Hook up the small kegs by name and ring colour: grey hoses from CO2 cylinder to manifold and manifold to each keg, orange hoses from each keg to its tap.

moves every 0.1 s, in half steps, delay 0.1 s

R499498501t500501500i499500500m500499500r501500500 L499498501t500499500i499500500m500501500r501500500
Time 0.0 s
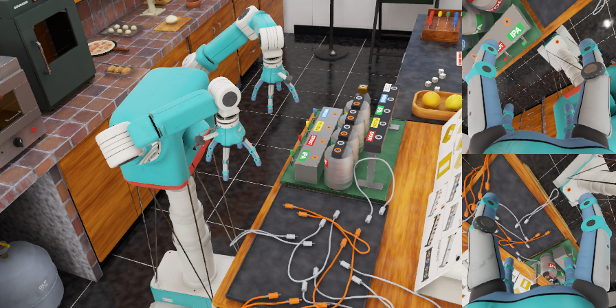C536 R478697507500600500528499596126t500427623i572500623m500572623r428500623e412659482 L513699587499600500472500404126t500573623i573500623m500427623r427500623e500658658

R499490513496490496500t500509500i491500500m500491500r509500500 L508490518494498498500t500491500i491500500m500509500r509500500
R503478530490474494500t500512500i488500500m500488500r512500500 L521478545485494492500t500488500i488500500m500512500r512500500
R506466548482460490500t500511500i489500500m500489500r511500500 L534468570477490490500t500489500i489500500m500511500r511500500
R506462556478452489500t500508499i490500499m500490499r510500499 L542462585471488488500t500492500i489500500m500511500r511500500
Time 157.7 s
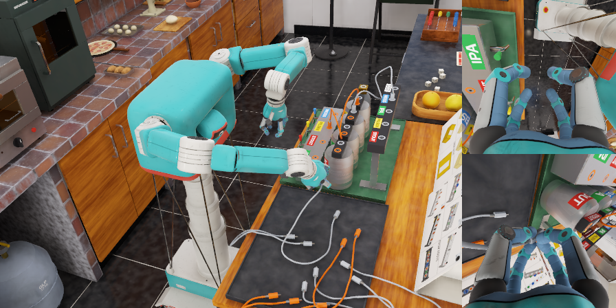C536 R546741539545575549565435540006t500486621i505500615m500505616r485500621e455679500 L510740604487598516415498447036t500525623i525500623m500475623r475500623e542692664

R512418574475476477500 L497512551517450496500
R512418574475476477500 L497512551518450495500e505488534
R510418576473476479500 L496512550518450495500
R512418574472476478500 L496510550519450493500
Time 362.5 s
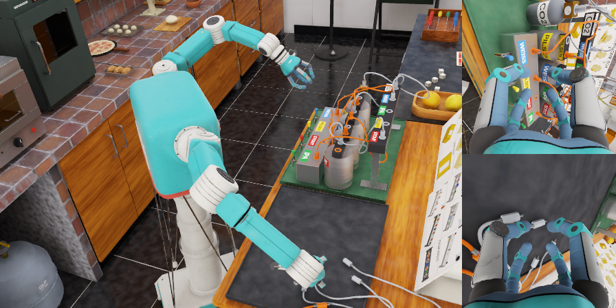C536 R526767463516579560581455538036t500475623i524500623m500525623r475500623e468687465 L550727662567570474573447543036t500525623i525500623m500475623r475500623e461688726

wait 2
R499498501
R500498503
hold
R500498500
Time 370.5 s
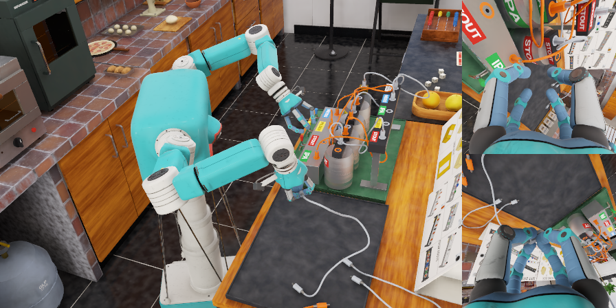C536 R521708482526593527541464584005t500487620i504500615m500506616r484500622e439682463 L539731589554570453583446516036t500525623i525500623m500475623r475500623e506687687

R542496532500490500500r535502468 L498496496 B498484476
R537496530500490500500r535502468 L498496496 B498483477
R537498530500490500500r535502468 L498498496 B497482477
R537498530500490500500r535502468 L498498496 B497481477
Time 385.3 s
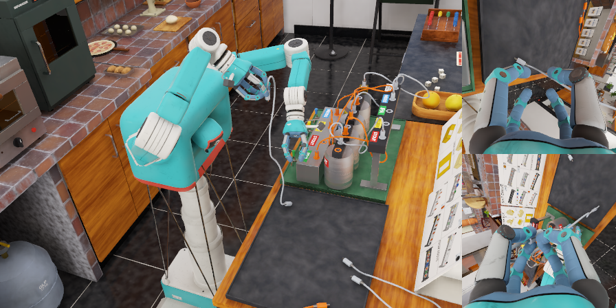C536 R503663534569570483464554576007t500486621i504500616m500506616r485500621e436658488 L526743563489570429563449441036t500525623i525500623m500475623r475500623e541699673

R499522501r532498473
R499522501r532498473
R496522502r532498473
R496522502r532498473
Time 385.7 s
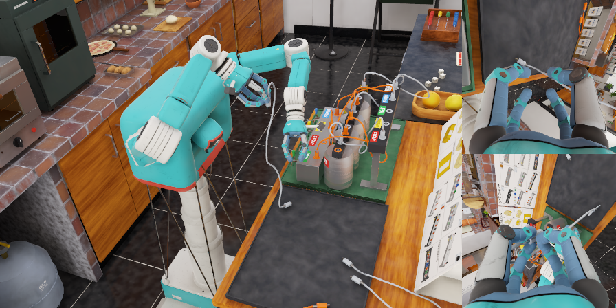C536 R503669534569570482464554576007t500486621i504500616m500506616r485500621e436661485 L526743563489570429563449441036t500525623i525500623m500475623r475500623e541699673

R497522500r532498473
R497522500t501520486r532498473
R499522501r532498474
R499520501r532497474
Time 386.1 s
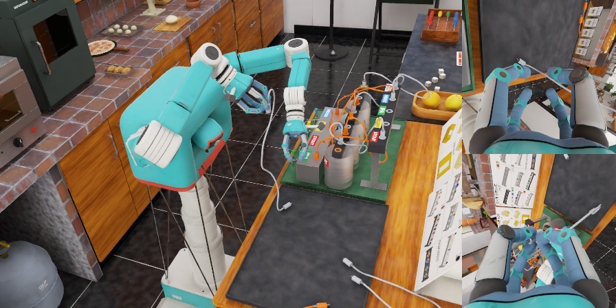C536 R503674534569570482464554576007t500486621i504500616m500506616r485500621e435662484 L526743563489570429563449441036t500525623i525500623m500475623r475500623e541699673

R497518500r532497474
R497518500r532497474
R499518501r532497474
R499516501r532497474
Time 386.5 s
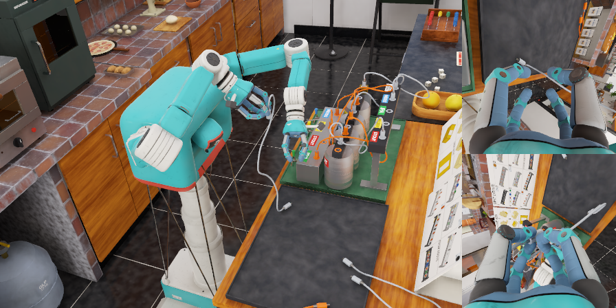C536 R503679534569570482465554576007t500486621i504500616m500506616r485500621e435664483 L526743563489570429563449441036t500525623i525500623m500475623r475500623e541699673

R499514501r532497474
R497512500r532497474
R497510500t501520486r532497474
R497508500t501520486r532497474
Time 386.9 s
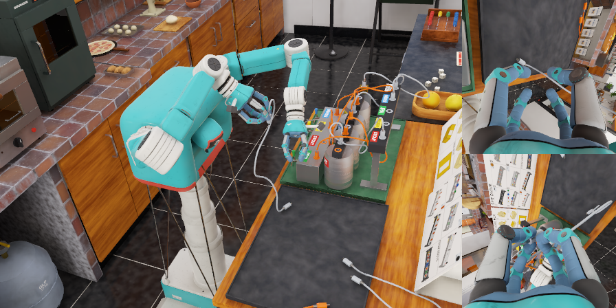C536 R503683534569570482465555576007t500486621i504500616m500506616r485500621e436666482 L526743563489570429563449441036t500525623i525500623m500475623r475500623e541699673

R499506501t501520486r532497474
R499504501t501520486r532497474
Rt501520486r532497474
Rt501520486r532497474
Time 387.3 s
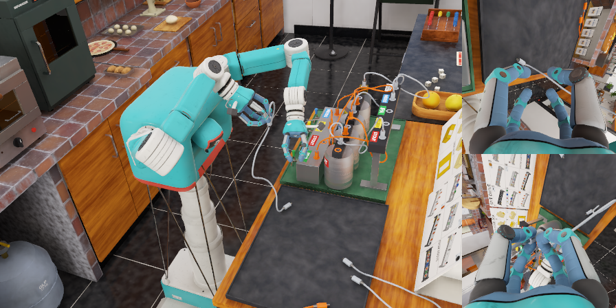C536 R503684534569570482464554576007t500486621i504500616m500506616r485500621e436667482 L526743563489570429563449441036t500525623i525500623m500475623r475500623e541699673

R497498500t501520486r532497474
Rt501520486r532497474
Rt501520486r532497474
Rt501520486r532497474
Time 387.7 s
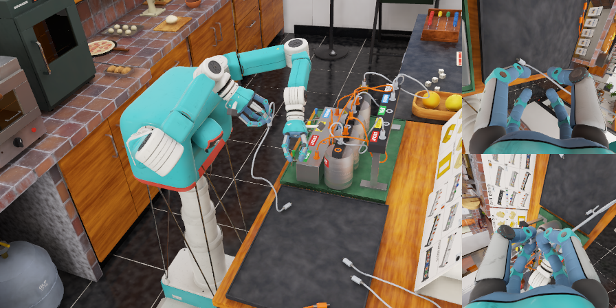C536 R503685534569570482464554576007t500486621i504500616m500506616r485500621e436667481 L526743563489570429563449441036t500525623i525500623m500475623r475500623e541699673

R499496501t501520486r532497474
R499494501t501520486r532497474
R499492501t501520486r532497474
R497488503t501520486r532497474
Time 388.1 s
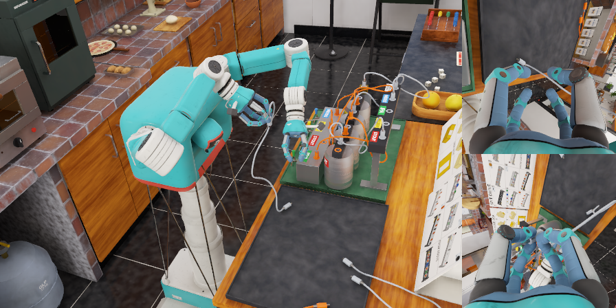C536 R504684534569570482464554576007t500486621i504500616m500506616r485500621e436666482 L526743563489570429563449441036t500525623i525500623m500475623r475500623e541699673

R496486502t501520486r532497475
R497482500t501520486r532496475e495490503
R499480499t501520486r532496475e493488505
R499478501t501520486r532496474 L499498501
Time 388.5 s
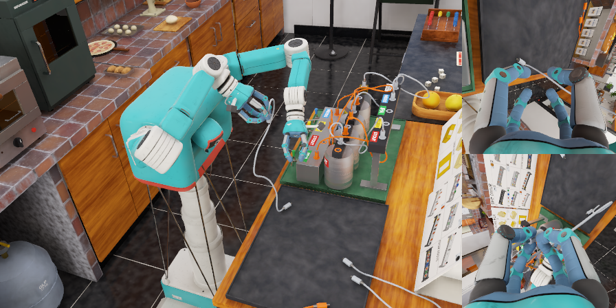C536 R503681534569570482464554576006t500486621i504500616m500506616r485500621e435665482 L526743563489570429563449441036t500525623i525500623m500475623r475500623e541699673

R499474501t501520486r532496474
R499472501t501520486r532496475
R497474500t501520486r532496475
R497474500t501520486r532496475
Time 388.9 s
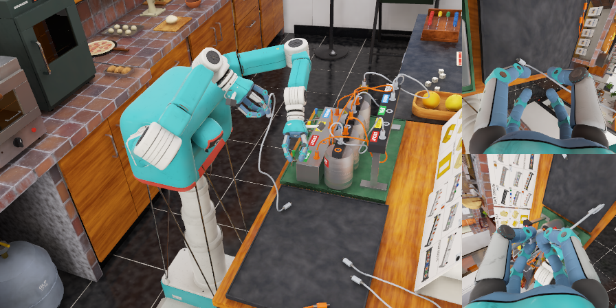C536 R503676534569570482464554576006t500486621i504500616m500506616r485500621e435663484 L526743563489570429563449441036t500525623i525500623m500475623r475500623e541699673

R499474501t501520486r532496475
R499474501t501520486r532496475
R499476501t501520486r532496475
R499478501t501520486r532496475
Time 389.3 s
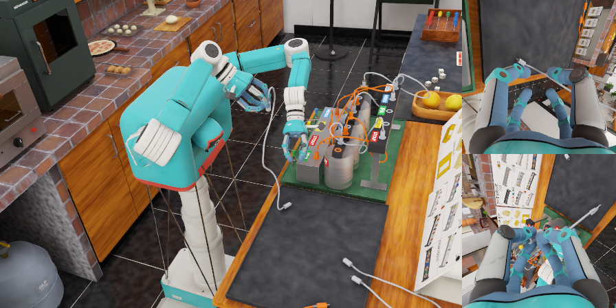C536 R503671534569570483464554576006t500486621i504500616m500506616r485500621e435661485 L526743563489570429563449441036t500525623i525500623m500475623r475500623e541699673

R499480501t501520486r532496475
R497482500t501520486r532496475
R497486500t501520486r532496475
R497490500t501520486r532496475
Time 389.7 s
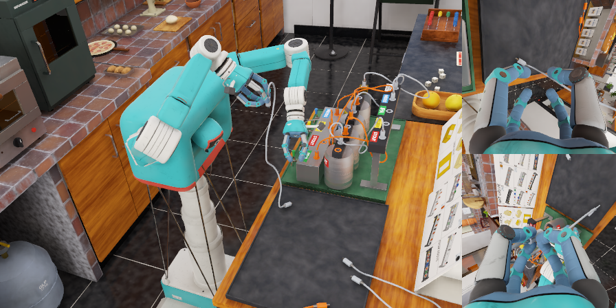C536 R503667534569570483464554576006t500486621i504500616m500506616r485500621e435660486 L526743563489570429563449441036t500525623i525500623m500475623r475500623e541699673

Rt501520486r532496475
R499496501t501520486r532496475
Rt501521486r531496475
Rt501521486r531496475
Rt501521486r531496475
Rt501521485r531496475
R497494500t501521485r531496475
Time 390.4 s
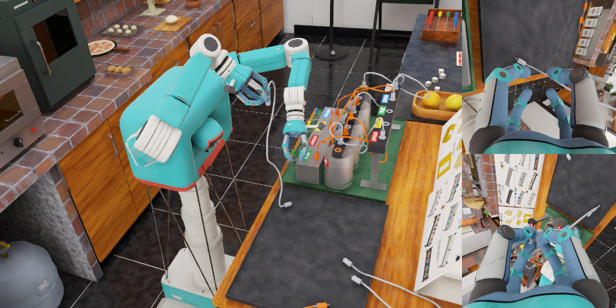C536 R503667534569570483464554576006t500486621i504500616m500506616r485500621e435660486 L526743563489570429563449441036t500525623i525500623m500475623r475500623e541699673

R497490500t501521485r531496475
R499488501t501521485r531496475
R497484503t501521485r531496475
R497482503t501521485r531496475
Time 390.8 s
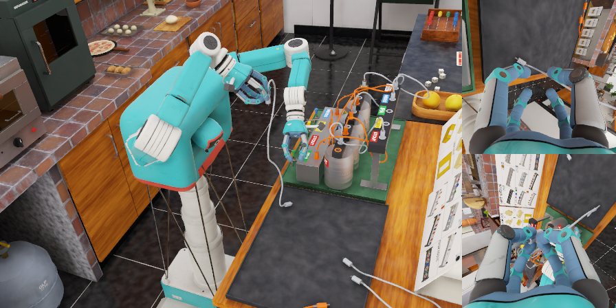C536 R503665534569570482464554576006t500486621i504500616m500506616r485500621e436659487 L526743563489570429563449441036t500525623i525500623m500475623r475500623e541699673

R499480501t501521485r531496475
R499478501t501521485r531496475
R497476500t501521485r531496475
R497478500t501521485r531496475
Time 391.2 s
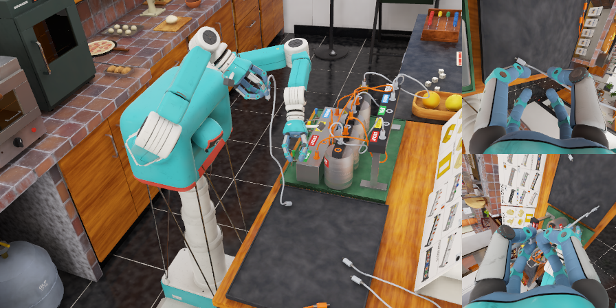C536 R503661534569570483464554576006t500486621i504500616m500506616r485500621e436658488 L526743563489570429563449441036t500525623i525500623m500475623r475500623e541699673

R497480500t501521485r531496476
R499482501t501521485r531496476
R499486501t501521485r531496476
R499490501t501521485r531495476
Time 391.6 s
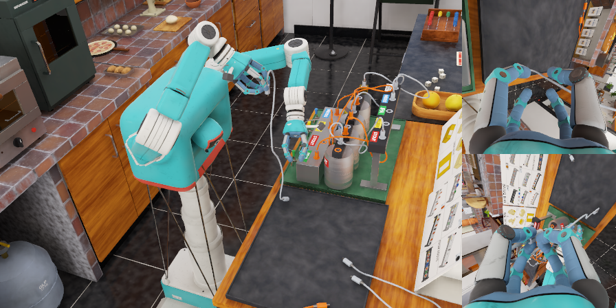C536 R503658534569570483464554576006t500486621i504500616m500506616r485500621e436656489 L526743563489570429563449441036t500525623i525500623m500475623r475500623e541699673

R497492500t501521485r531495476
Rt501521485r531495476
Rt501521485r531495476
Rt501521485r531495476
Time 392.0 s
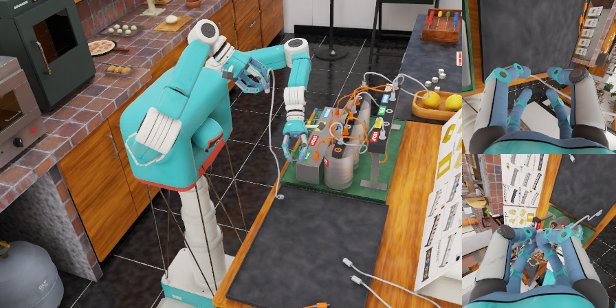C536 R503657534569570483464554576006t500486621i504500616m500506616r485500621e436656489 L526743563489570429563449441036t500525623i525500623m500475623r475500623e541699673

R499498501t501521485r531495476
Rt501521485r531495476
Rt501521485r531495476
Rt501521485r531495476
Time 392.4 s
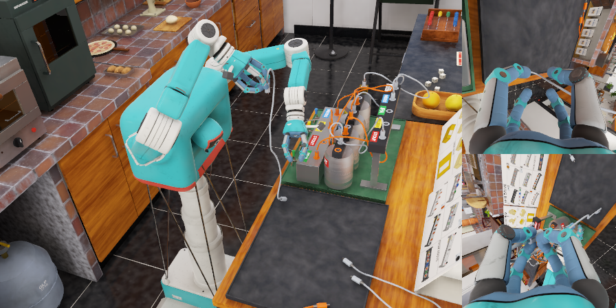C536 R503657534569570483464554576006t500486621i504500616m500506616r485500621e436656490 L526743563489570429563449441036t500525623i525500623m500475623r475500623e541699673

Rt501521485r531495476
Rt501521485r531495476
Rt501521485r531495476
Rt501521485r531495476
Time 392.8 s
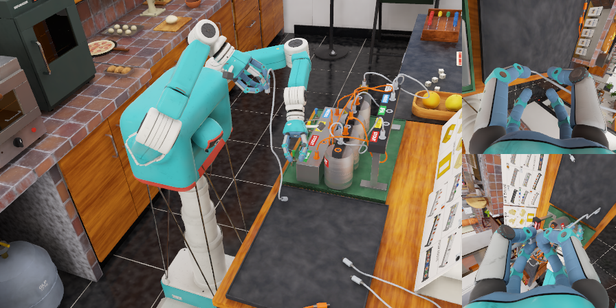C536 R503657534569570483464554576006t500486621i504500616m500506616r485500621e436656490 L526743563489570429563449441036t500525623i525500623m500475623r475500623e541699673

Rt501521485r531495476
Rt501521485r531495476
Rt501521484r531495476
Rt501521484r531495476
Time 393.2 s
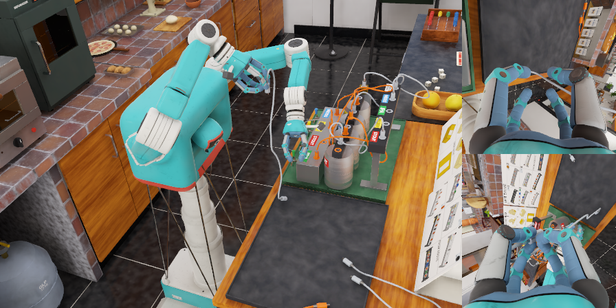C536 R503657534569570483464554576006t500486621i504500616m500506616r485500621e436656490 L526743563489570429563449441036t500525623i525500623m500475623r475500623e541699673

Rt501521484r531495476
Rt501521485r531495477
R499496501500502500500t501521485r531495476 L500496503500500497500
R501496501t501520486r531495476 L501496501500500494500
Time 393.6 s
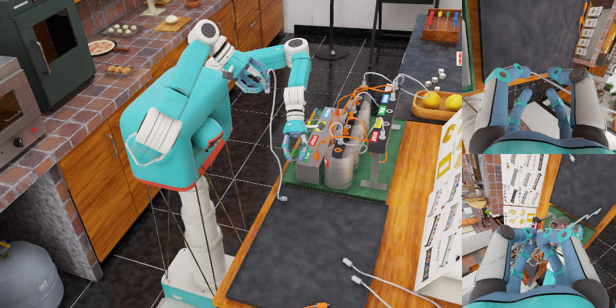C536 R503657534569570482464554576006t500487620i504500616m500506616r485500622e436656490 L526743563490570429563449441036t500525623i525500623m500475623r475500623e541699673

R504496501500504500500t501520486r532495475 L503496503501500493500
R507496498500506500500t501520486r532495475 L504494504501500490500
R510496498499508499500t501520486r532495475 L509492508502500486500
R513496498499510499500t501520486r532495475 L510492509503500481500
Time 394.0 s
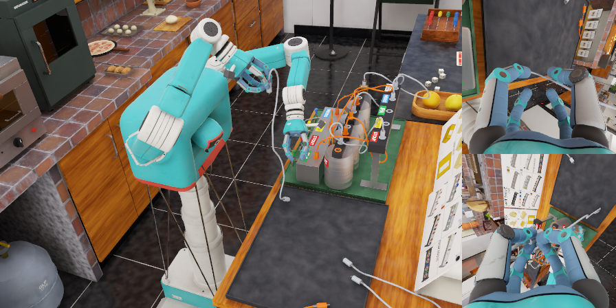C536 R505657534568570479468555577006t500487620i504500616m500506616r485500622e438655491 L527743564495571430558445440036t500525623i525500623m500475623r475500623e541697673

R517496499500512500500t501520486r532495475 L513492506503500479500
R521496497500514500500t501520486r532495474 L514492505506498476500
R525496496500518500500t501520486r532495474e507484522 L516494506508498473500
R525494496501518499500t501520486r532495474e503478527 L514498502508500470500
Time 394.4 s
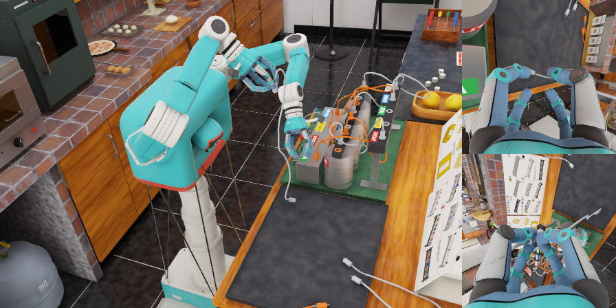C536 R510657533566570473475555580006t500487620i504500616m500506616r485500622e440654494 L531742565507573432549438439036t500525623i525500623m500475623r475500623e541694673

R525492498500520497500t501520486r532495474e510482528 L514502496509500468500
R530494497499520499500t501523483i477500479m500476479r535496469e520486531 L512506489511500467500
R532496497500520500500t501525480i474500474m500473474r538496463e519484533 L510510482512500465500
R532496497500520500500t501528476i471500469m500470469r540497458e513482536 L507516477514498467500
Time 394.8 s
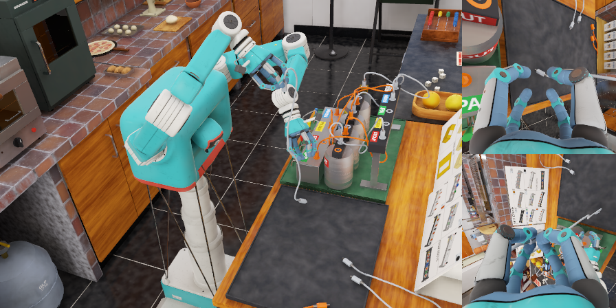C536 R517656532561570462489554583005t500487620i504500616m500506616r485500621e444649502 L535744563527574439531433433036t500525623i525500623m500475623r475500623e540690665

R528494498500520500500t501528476r540497457e516486536 L502518470514498469500
R527494500500518500500t501527478r540497458e522492533 L498524469512498471500
R528494498499516499500t501521484i476500478m500475478r537496466e520492531 L499524467513500474500
R525494498499514499500t501520486i478500480m500476480r536496468e516492530 L498524469513500477500
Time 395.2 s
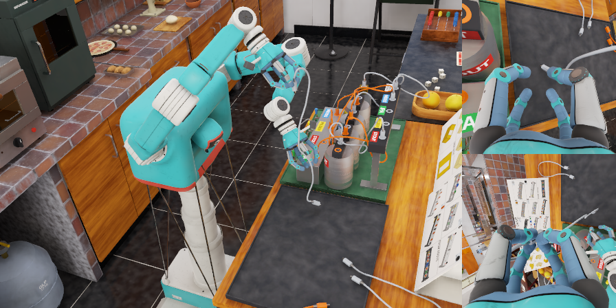C536 R524655531555570454501555584004t500488619i503500615m500506616r484500622e448647510 L536750557544572446516435426036t500525623i525500623m500475623r475500623e538691651

R518494500500512500500t501523482i474500475m500473475r539497462e512492529 L495520472512498481500
R514496502501510499500t501526479i472500470m500470470r541497456e508494524 L496516475509498484500
R511496502500508497500t501526479r541497456 L497514482508500488500
R508496499499506499500t501525479r541497456 L498510487506500490500
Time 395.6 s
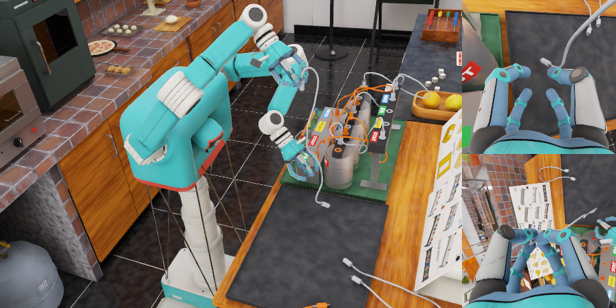C536 R528655531551570450507554584004t500488619i503500615m500506616r484500622e450646514 L536754552553570452509439422036t500525623i525500623m500475623r475500623e535692642

R506496500500504500500t501525480r541497456 L498506490504500493500
R503496500500504500500t501525480r541497456 L498502493503500497500
Rt501525480r541497455 L497500497
Rt501525480r541497455
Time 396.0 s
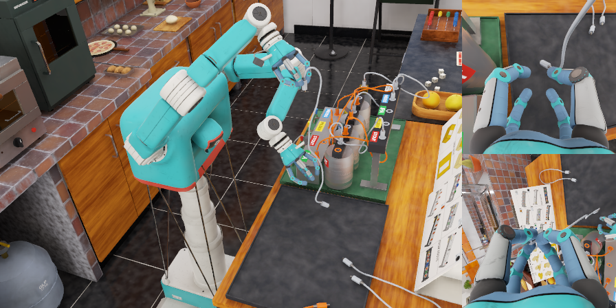C536 R529655530550570448510555583004t500488619i503500615m500506616r484500622e451646517 L536756550556569454507441420036t500525623i525500623m500475623r475500623e533693637

Rt501525480r541498455
Rt501525480r541498455
Rt501525481r541498455
Rt501525481r541498455
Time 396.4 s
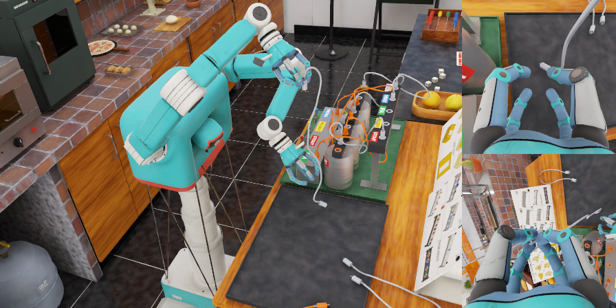C536 R529655530550570448510555583004t500488619i503500615m500506616r484500622e451646517 L536756550556569454507441420036t500525623i525500623m500475623r475500623e533693637

Rt501524481r541498455
Rt501524480r541498454
Rt501524481r541498454
Rt501524481r541498454
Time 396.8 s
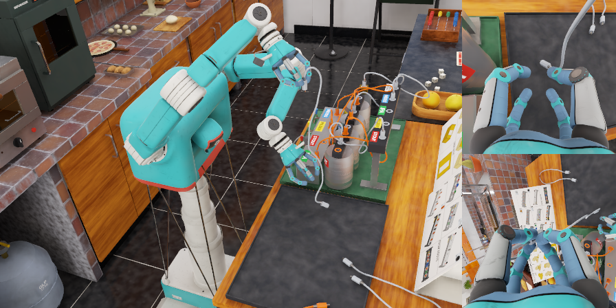C536 R529655530550570448510555583004t500488619i503500615m500506616r484500622e451646517 L536756550556569454507441420036t500525623i525500623m500475623r475500623e533693637

Rt501524481r541498454
Rt501524481r541498454
Rt501524481r541498454 L505504497504510504500
Rt501524482r541498454 L516510491509524508500
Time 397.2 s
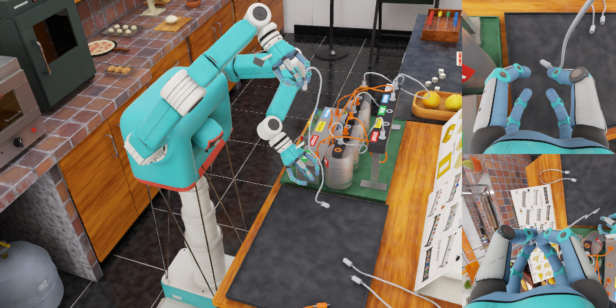C536 R529655530550570448510555583004t500488619i503500615m500506616r484500622e451646517 L537756549553570453505442419036t500525623i525500623m500475623r475500623e533693638

Rt501524482r541498454 L526516486512534511500
Rt501524482r541498454 L529522483512538513500
Rt501524482r541498454 L527518484511534512500e505504510
Rt501524482r541498454 L519512488506526508500
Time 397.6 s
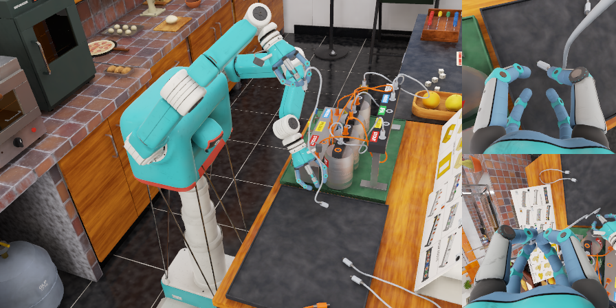C536 R529655530550570448510555583004t500488620i503500615m500506616r484500622e451646517 L542760546536578448491448415036t500525623i525500623m500475623r475500623e535694641

Rt501524482r541498453 L509504492502514504500
Rt501524482r541498453
Rt501524482r541498453
Rt501524482r541498453
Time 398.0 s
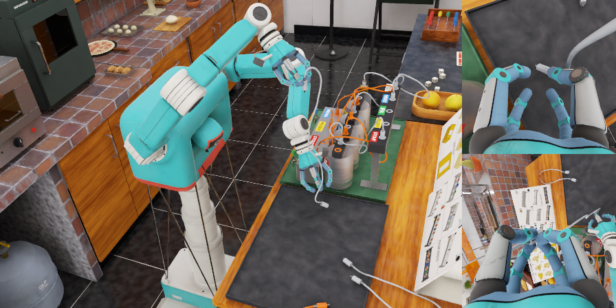C536 R529655530550570448510555583004t500488620i503500615m500506616r484500622e451645516 L544762544529580447485449415036t500525623i525500623m500475623r475500623e535695641

Rt501524482r541498453
Rt501524482r541498453
Rt501524482r541498453
Rr541499452
Rr541499452 L497498500
Rt501523482r541499452
Rr541499452
Rr541499452
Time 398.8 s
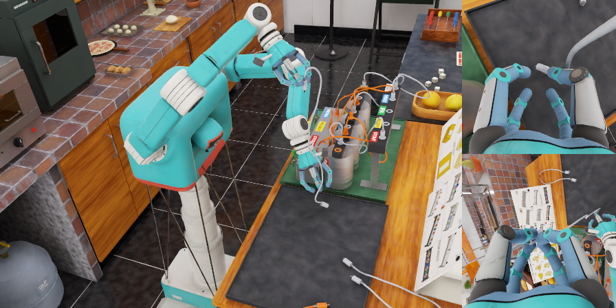C536 R529655530550570448510555583004t500488620i503500615m500506616r484500621e451645516 L544762544529580447485449415036t500525623i525500623m500475623r475500623e535695641

L500504500
L508520494501500501500
L513534488
L515540484
L510536482500498500500
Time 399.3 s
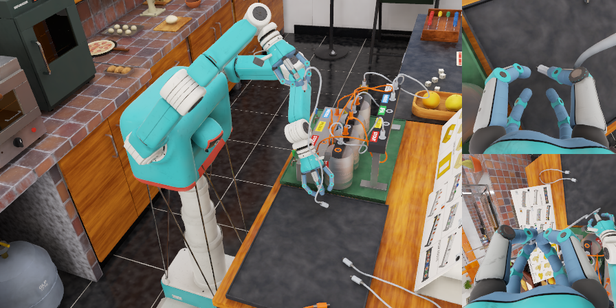C536 R529655530550570448510555583004t500488620i503500615m500506616r484500621e451645516 L546767542528580447485449415036t500525623i525500623m500475623r475500623e535700638

L502520483
L494508486500500500500
hold
Rt500523483r541499451 L497498497
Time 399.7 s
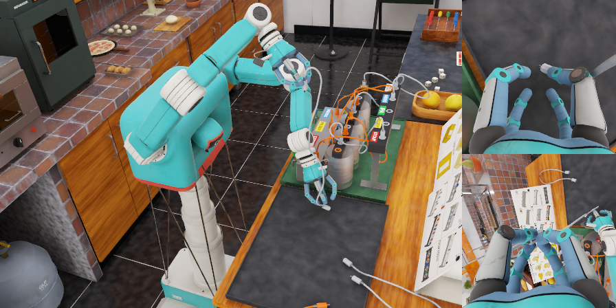C536 R529655530550570448510555583004t500488620i503500615m500506616r484500621e451645516 L546772539528580448486449415036t500525623i525500623m500475623r475500623e533703635

hold
hold
L499496501
hold
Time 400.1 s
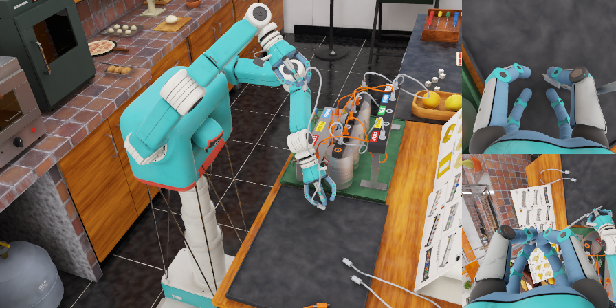C536 R529655530550570448510555583004t500488620i503500615m500506616r484500621e451645516 L546772538528580448486449415036t500525623i525500623m500475623r475500623e533703635

hold
L500494500
hold
L499496501
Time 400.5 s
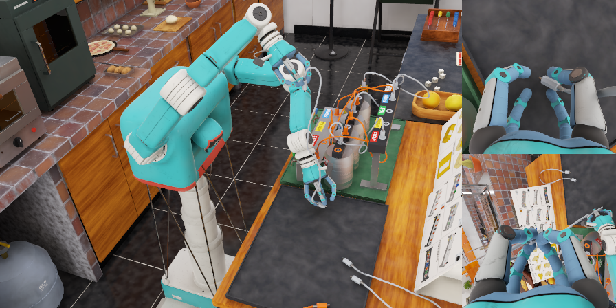C536 R529655530550570448510555583004t500488620i503500615m500506616r484500621e451645516 L546772538528580448486449415036t500525623i525500623m500475623r475500623e533703635

hold
hold
hold
Rt500522484r541500450 L499498499t500498500i498500500m500502500r501500500
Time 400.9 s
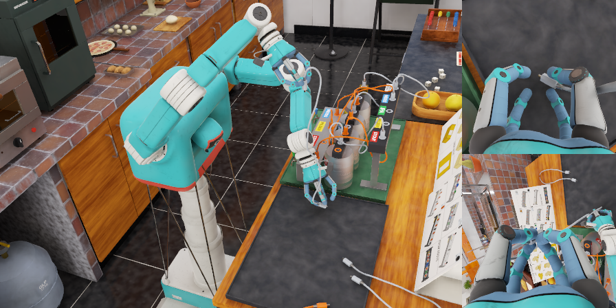C536 R529655530550570448510555583004t500488620i503500615m500506616r484500621e451645516 L546772539528580448486449415036t500525623i525500623m500475623r475500623e533703635

L497500497t500490500i490500500m500510500r510500500
L496500496t500488500i488500500m500512500r512500500
Lt500491500i491500500m500509500r509500500
Lt500491495i485500493m500515492r514500493
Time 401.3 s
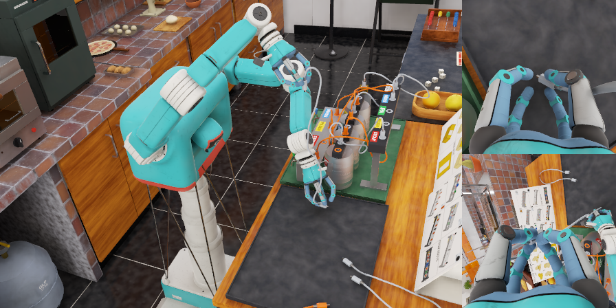C536 R529655530550570448510555583004t500488620i503500615m500506616r484500621e451645516 L546772538528580448486449415019t500516624i517500624m500483624r482500624e533704634

L497498500t500476484i468500476m500533475r534500475
Lt500473480i465500470m500535470r538500468
Lt500475482i474500477m500526478r536500470
Lt500475482i474500477m500525478r537500469
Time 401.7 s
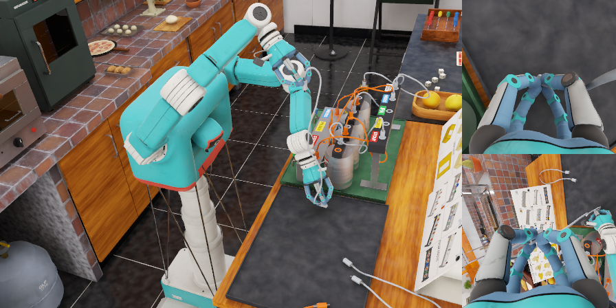C536 R529655530550570448510555583004t500488620i503500615m500506616r484500621e451645516 L546773538528580448486449415002t500512621i505500618m500496617r485500623e533704634

hold
hold
hold
hold
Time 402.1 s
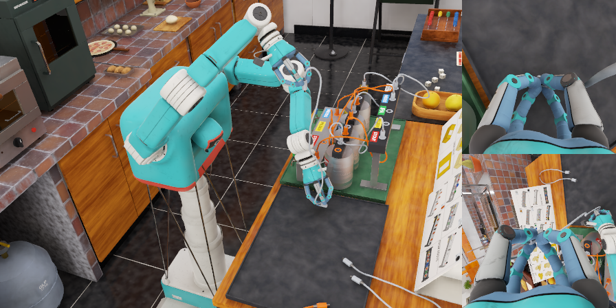C536 R529655530550570448510555583004t500488620i503500615m500506616r484500621e451645516 L546773538528580448486449415002t500511621i505500618m500496617r485500623e533704634

Lt500471475i468500467m500531468r542500457
Lt500469472i467500463m500532464r544500453
Lr544500452
Lm500532464
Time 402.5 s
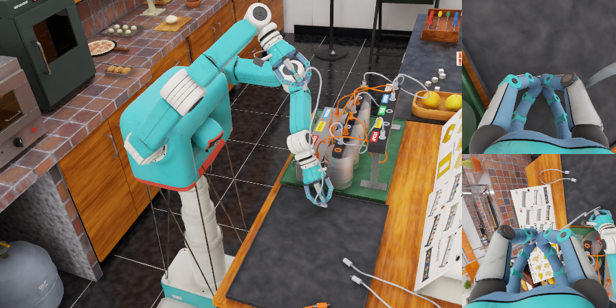C536 R529655530550570448510555583004t500488620i503500615m500506616r484500621e451645516 L546773538528580448486449415001t500511621i505500618m500496617r485500623e533704634

Rt500522485r541500449
hold
hold
hold
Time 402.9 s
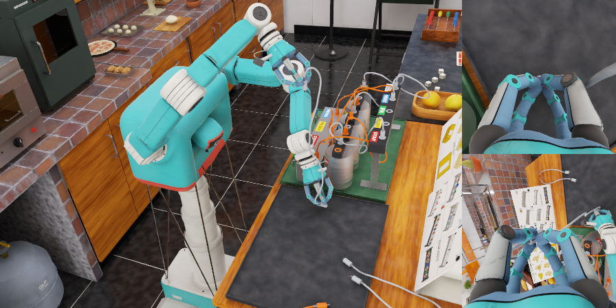C536 R529655530550570448510555583005t500487620i503500615m500506616r485500621e451645516 L546773538528580448486449415001t500511621i505500618m500497617r485500623e533704634

hold
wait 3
Lr544500453
Lt500476481i474500476m500525477r538500466
Lt500494495i495500496m500503497r516500489
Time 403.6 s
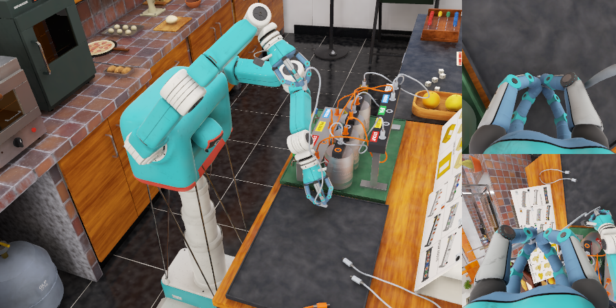C536 R529655530550570448510555583005t500487621i503500615m500506616r485500621e451645516 L546773538528580448486449415001t500511621i505500618m500496617r485500623e533704634

Lt500511501i516500504m500482505r494500499
Lt500514502i519500505m500479506r490500501
Lt500515502r488500501
Lt500508502r492500502
